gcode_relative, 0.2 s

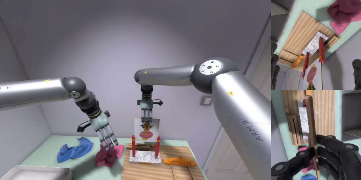R 606 -145 394, -15 1 -99, -97 20 14, 0, tips 0 -9 144, 23 6 147, 0 7 147, -23 7 146. L 531 83 385, 10 -28 -96, 95 33 0, 126, tips 0 76 145, 23 -74 147, 0 -74 147, -23 -74 147. Base. Camera 148 -12 782, 92 -12 -36, -13 -99 0

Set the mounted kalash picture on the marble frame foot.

T1 G91 G1 X0.5 Y-0.1 Z-3.8
